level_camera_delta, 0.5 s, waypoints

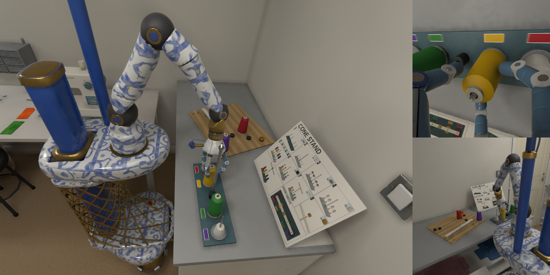R 82 654 544, -1 95 -30, 41 28 87, 56, tips 0 -36 146, 31 18 146, -31 18 146. Base. Camera 1603, 6 66 75, 100 -9 0

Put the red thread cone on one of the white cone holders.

R502470509500500500504t500497500i502501500m498501500
